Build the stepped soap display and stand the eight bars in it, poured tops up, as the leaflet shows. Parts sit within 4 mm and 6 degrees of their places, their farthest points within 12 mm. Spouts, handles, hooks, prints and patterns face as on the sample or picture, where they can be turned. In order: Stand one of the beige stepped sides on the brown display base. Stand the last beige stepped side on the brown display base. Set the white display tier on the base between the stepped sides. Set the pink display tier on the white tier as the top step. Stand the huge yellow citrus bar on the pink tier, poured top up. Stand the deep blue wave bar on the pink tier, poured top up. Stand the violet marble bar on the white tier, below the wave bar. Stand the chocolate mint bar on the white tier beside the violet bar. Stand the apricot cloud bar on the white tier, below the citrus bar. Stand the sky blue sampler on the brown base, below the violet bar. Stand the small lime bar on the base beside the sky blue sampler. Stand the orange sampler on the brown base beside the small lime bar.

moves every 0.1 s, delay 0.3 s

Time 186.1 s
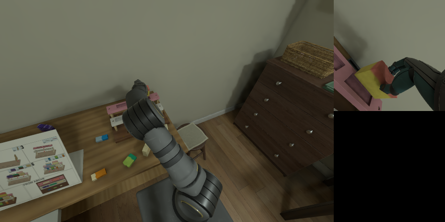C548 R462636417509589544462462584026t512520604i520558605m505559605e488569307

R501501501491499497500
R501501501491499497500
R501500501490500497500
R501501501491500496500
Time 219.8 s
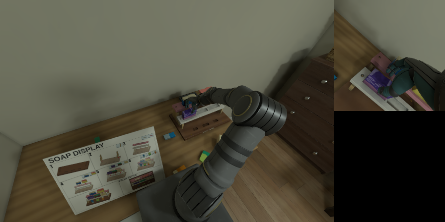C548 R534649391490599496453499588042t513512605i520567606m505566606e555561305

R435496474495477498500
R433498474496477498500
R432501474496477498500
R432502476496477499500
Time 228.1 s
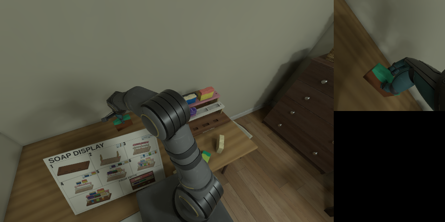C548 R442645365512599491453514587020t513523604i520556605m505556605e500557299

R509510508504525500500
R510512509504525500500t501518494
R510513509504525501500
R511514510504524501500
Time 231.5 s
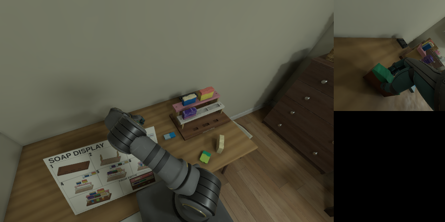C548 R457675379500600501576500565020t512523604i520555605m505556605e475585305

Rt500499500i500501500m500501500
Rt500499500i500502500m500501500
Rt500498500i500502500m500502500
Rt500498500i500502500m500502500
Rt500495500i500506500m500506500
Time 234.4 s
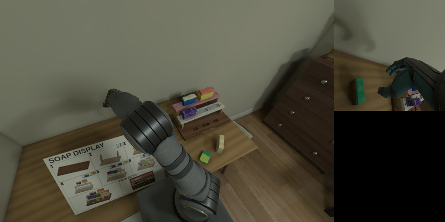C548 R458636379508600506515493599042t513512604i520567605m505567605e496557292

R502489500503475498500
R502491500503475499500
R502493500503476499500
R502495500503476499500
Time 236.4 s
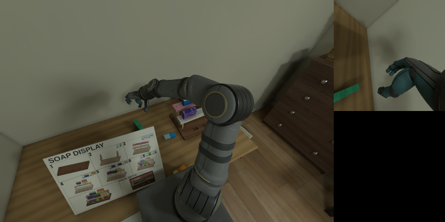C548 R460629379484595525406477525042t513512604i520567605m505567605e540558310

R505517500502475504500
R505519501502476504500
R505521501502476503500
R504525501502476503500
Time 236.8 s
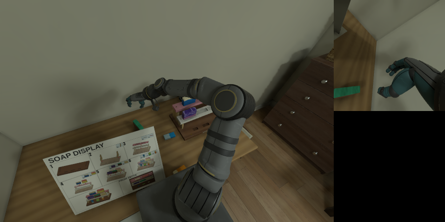C548 R461633379473594522404473496042t513512604i520567605m505567605e548568319

R503528501502475504500
R502534501502475504500
R500539501502476504500
R498545501501479503500
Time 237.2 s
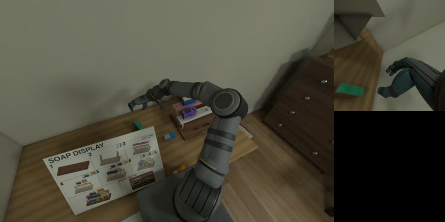C548 R462640379464592515410470469042t513512604i520567605m505567605e549580328

R495548501501482502500
R494543501500488501500
R495534500500493501500
R497520500
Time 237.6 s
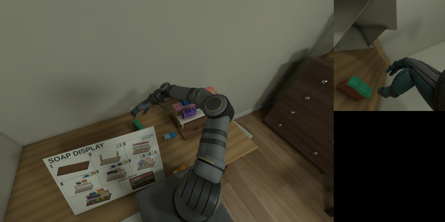C548 R462653379457590506423466445042t513512604i520567605m505567605e545594336

hold
hold
hold
R498507500
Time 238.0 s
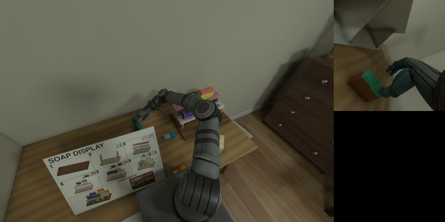C548 R460664379455589502429465439042t513512604i520567605m505567605e541601338

R495515500501499500500t500503500i500497500m500497500
R494523500501498500500t500506500i500495500m500495500
R493525501i500495500
R495523500t500502500i500499500m500499500
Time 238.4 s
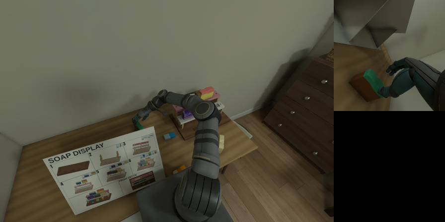C548 R460665379455589502429466439042t513512604i520567605m505567605e540602339

R496518500t500508499i500496499m500496499
R498510500t500501500i500498500m500499500
R499505500t500508499i500495499m500496499
Rt500497500i500501500m500500501
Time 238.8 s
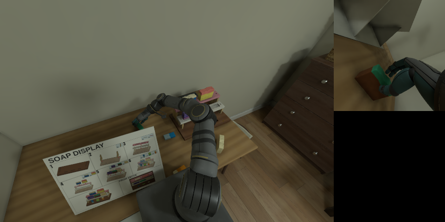C548 R457673379455589502430466437033t513517604i520562605m505563605e537608340

Ri500498500m500498500
Ri500497501m500496501
Rm500495500
Ri500495500m500495500
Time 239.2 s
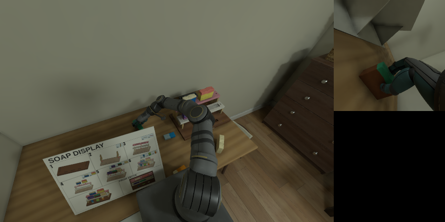C548 R457675379455589502430466437026t513521604i520559605m505560605e537609340

Ri500494500m500494500
Ri500494500m500495500
Ri500494500m501500500
Rt500505500i500498499m500498499
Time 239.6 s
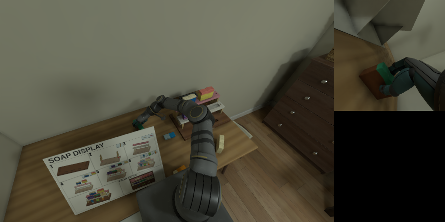C548 R457675379455589502430466437025t513517604i520555606m505556605e537608340

Rt501513498i499495498m500495498
Rt502520495i498492496m499491496
Rt502521495i498490497m499491496
Rt502521494i498489496m499490496
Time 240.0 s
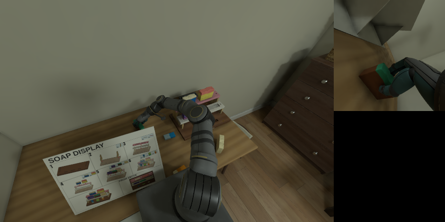C548 R457675379455589502430466437023t513517604i520551606m505553605e537608340

hold
hold
hold
R503491500500502500500
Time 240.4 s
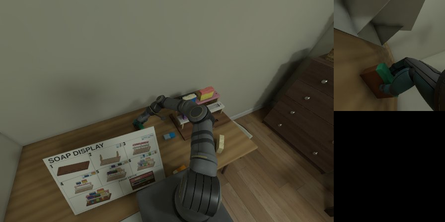C548 R457675379455589502430466437020t513519604i520551605m505552605e537608340

R506482501500505500500
R517472503500511499500
R528467504499517499500
R540462505499521499500
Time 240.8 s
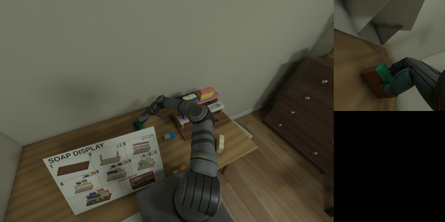C548 R457674379455589503429466438020t513519604i520551605m505552605e537608340

R547459505499523499500
R551457505500524499500
R552456506499524499500
R554456506499523499500
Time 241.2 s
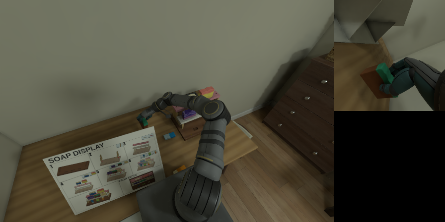C548 R469662381458590512416467456020t513519604i520551605m505552605e552594333

R554456506499522498500
R555456506499520498500t500521494
R554456506499520499500
R554456505499519499500
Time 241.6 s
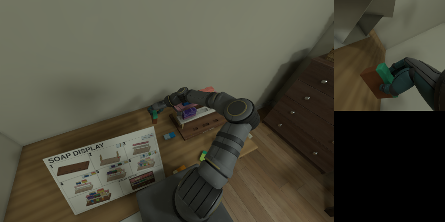C548 R487647384464591522407468481020t513519604i520551605m505552605e564581319

R554456505499519499500
R552458505500520499500
R548461507500522499500
R542467508500523499500
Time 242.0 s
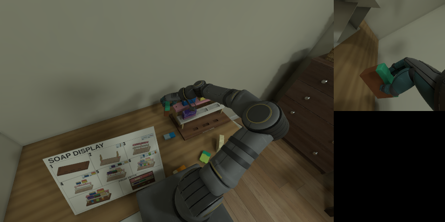C548 R505632386472591529405470503020t512519604i520551605m505552605e567570305

R538474509499524499500
R535483510499524499500
R535490512499524499500
R536497513500524499500
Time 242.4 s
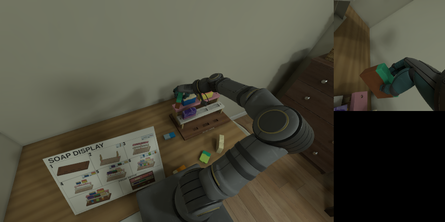C548 R520621388480592534408471524020t512519604i520551605m505552605e566564296

R537503514500525499500
R539509515500525499500
R539515516500525500500
R540522517500524500500
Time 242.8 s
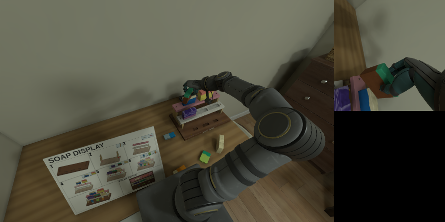C548 R534618393492592538420472552020t512519604i520551605m505552605e562559289

R539529516500524500500
R537540515499523499500
R533549513499522499500
R525553510499518499500
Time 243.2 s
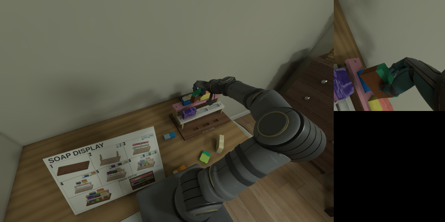C548 R547625398503592538438472573020t512519604i520551605m505552605e563559290

R516551507500513500500
R507543504500508500500
R502532502
R500519501
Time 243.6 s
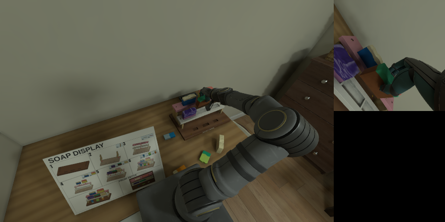C548 R557642402512593536455473585020t512519604i520551605m505552605e569566296

hold
hold
hold
hold
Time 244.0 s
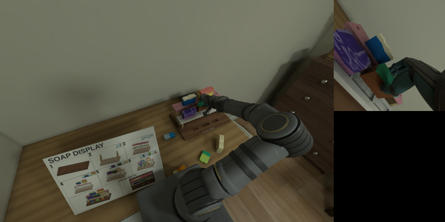C548 R558650403513593535459473587020t512519604i520551605m505552605e573572298

hold
hold
R499499500
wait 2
R499503500499501500500
R499505500498502500500
R499507500
R499507500
R499506500
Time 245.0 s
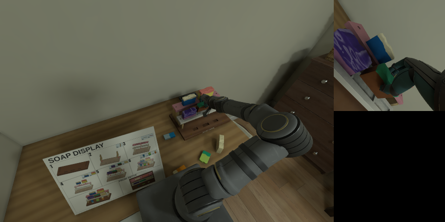C548 R558651402513593535459473587020t512519604i520551605m505552605e573572299

R500506500
R500505500
R500504500
R501503500
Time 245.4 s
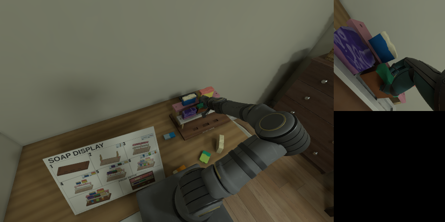C548 R558653402514593534460474588020t512519604i520551605m505552605e573573299

R502502499500500499500
R501502500499500497500
R499502501498500496500
R497503502498500496500
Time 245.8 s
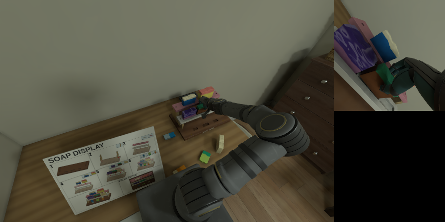C548 R558655402514593534460474588020t512519604i520551605m505552605e574574300

R496503501499500496500
hold
R498501500
hold
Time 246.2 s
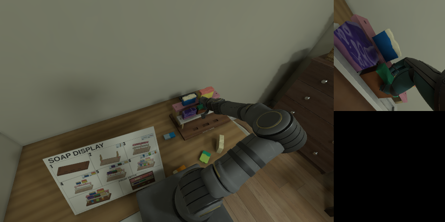C548 R558656402518593532459477588020t512519604i520551605m505552605e572573302

hold
hold
R499500500
R499502500
hold
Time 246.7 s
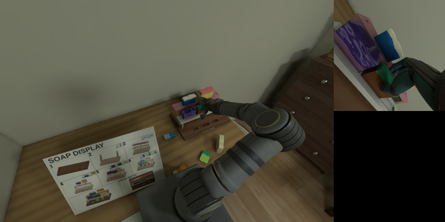C548 R557656402519593532458478588020t512519604i520551605m505552605e572573302

R500503500t501516496i499492498m500493498
Rt500506499i500497499m500498499
Rt500499500i500501500m500501500
Rt500499500
Rt500498500i500502500m500501500
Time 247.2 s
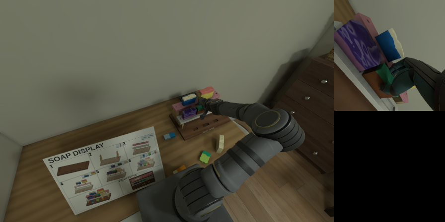C548 R557657402519593532458478588020t512519604i520551606m505552606e572574302

Rt500498500i500502500m500502500
Rt500495500i500507500m500507500
Rt501497500i500508500m500508500
Rt501500500
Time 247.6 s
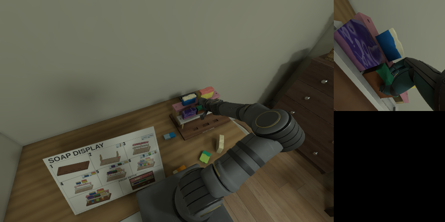C548 R557657402519593532458478588024t512517604i520553606m505554606e572574302

Rt501502500
Rt500503500
Rt500502500m501500499
hold
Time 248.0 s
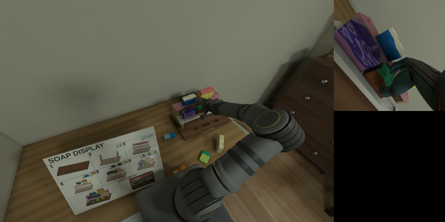C548 R557657402519593532458478588035t512515604i520561606m505562606e572574302

hold
R499490499
R498481498t500497500i500503499m500503500
R495477495500499500500t500495500i500505499m500505500
R491478491500496500500i500505500
R484480483501493501500
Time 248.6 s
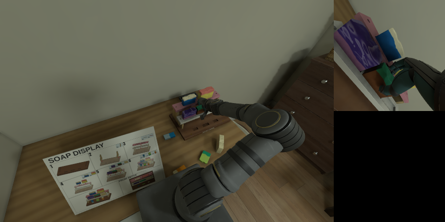C548 R557656402519593532458478588033t512516604i520562606m506562605e571572301

R475479475501490501500
R466478467501487502500
R458478463501484502500
R453481462501481503500
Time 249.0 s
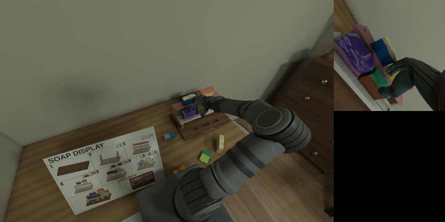C548 R554649398517593534454477586043t512512604i520567605m506567605e569567295

R451486465501479503500
R451495471502478503500
R450504478502477503500
R448515485502477503500
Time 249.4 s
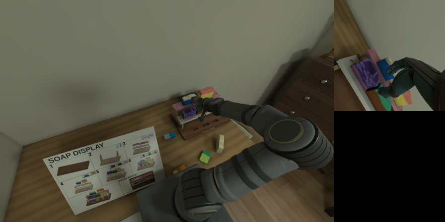C548 R540642386508592537440475576043t512512604i520567605m506567605e570564284

R447523490502477503500
R448530493503477503500
R451532495503478503500
R455531496502480502500e510534537
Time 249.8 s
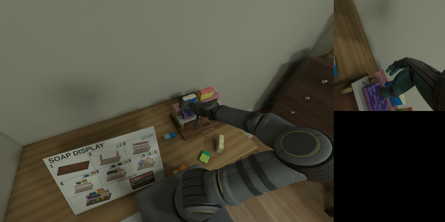C548 R523643379495592540423471557043t512512604i520567605m506567605e576570286

R460528497502483502500e503528535
R468522498501488501500e500521528
R477516498501493501500e499516520
R487509499e499509511
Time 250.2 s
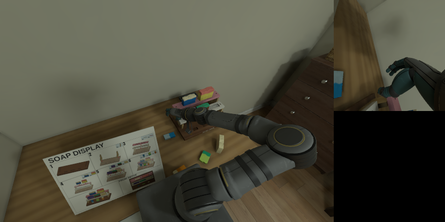C548 R506654377483590540413467536043t512512604i520567605m506567605e580582298

Re499504505
R498501500
hold
hold
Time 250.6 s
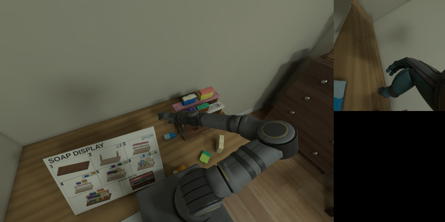C548 R499659376478589540410466528043t512512604i520567605m506567605e580586303

B498498500
B493493500
B486485500
B478477500
B470470500
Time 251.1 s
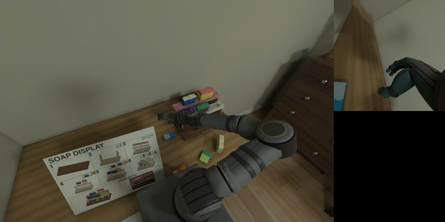C548 R498659376478589539410466528043t512512604i520567605m506567605e580586303

B463463500
B458458500
B454453500
B451451500
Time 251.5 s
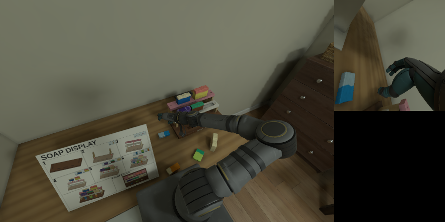C548 R499659376479589539410466528043t512512604i520567605m506567605e583586302

B450449500
B450448500
B450449500
B452452501
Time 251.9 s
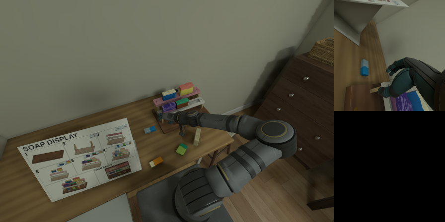C548 R498659376478589539410466528043t512512604i520567605m506567605e583586302

B456456501
B462461500
B467466500
B474473500
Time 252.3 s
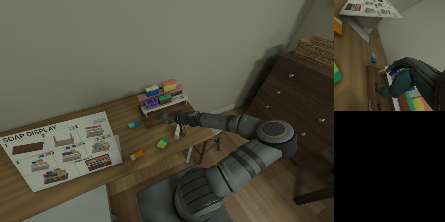C548 R498659376478589539410466528043t512512604i520567605m506567605e579586303

B481481500
B489490500
hold
hold
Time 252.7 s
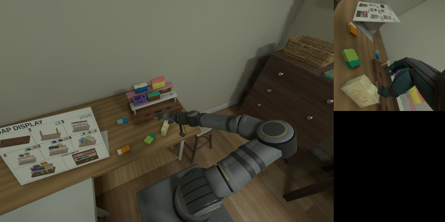C548 R498659376478589540410466528043t512512604i520567605m506567605e579586304

hold
hold
hold
R499491501
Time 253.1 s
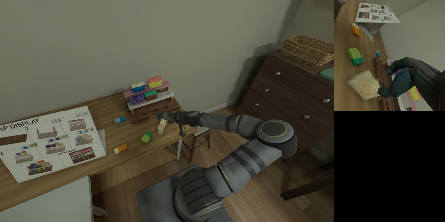C548 R498659376478589539410466528043t512512604i520567605m506567605e580586304

R498483501
R497484502
R496494503
R495511505500499500500
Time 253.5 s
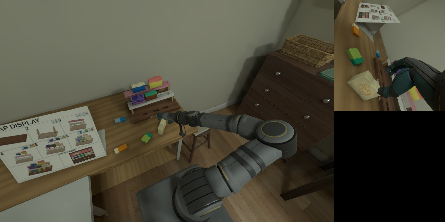C548 R498658376478589540410466528043t512512604i520567605m506567605e579584303

R496524506
R496528506
R497524505
R498515503
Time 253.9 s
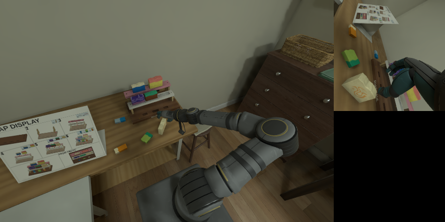C548 R497657377478589539410466527043t512512604i520567605m506567605e579586305

hold
hold
hold
hold
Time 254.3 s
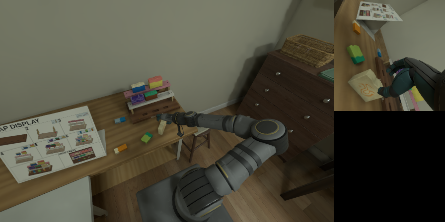C548 R496664378478589539410466527043t512512604i520567605m506567605e579591308

R498507502499500500500
R497515503t500504500i500497500m500498500
R496523505t500506500i500495500m500496500
R497525506i500495500m500496500
R497523505t501500500i500499500m500498501
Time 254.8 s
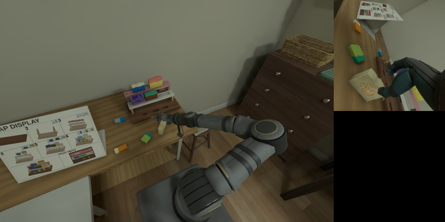C548 R496665378478589539410466527043t512512604i520567605m506567605e579592308

R498518504t501505499i500497499m500498500
Rt500501500i500498500
R500505501t500505499i500497499m500497499
Rt500511498i499494499m500494499
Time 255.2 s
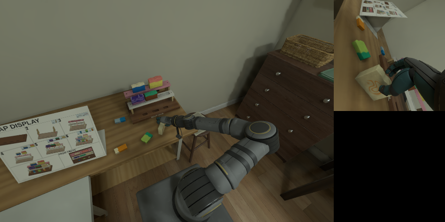C548 R495673380478590539410466527034t513516604i520563606m506563605e579599312

Rt500501500i500499500m500499500
Rt500505499i500498500m500498499
Rt501511497i500494499m499494498
Rt502516495i499492498m499492497
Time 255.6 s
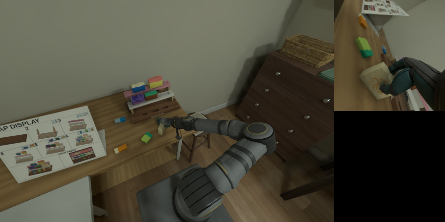C548 R495676380478590539410466527024t513522603i520558604m506560605e579601313

R499499500500500501500
Rt501515496i499491498m500492498
Rt501515496
Rt501516495m500492498
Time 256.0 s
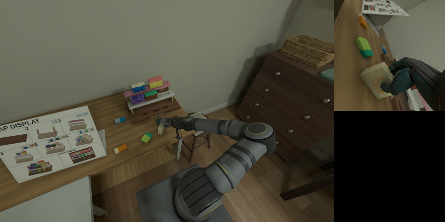C548 R495676380478590539410466527022t513524603i520558605m505559604e579601313

Rt501517495i499491498m500491498
hold
hold
R500493502
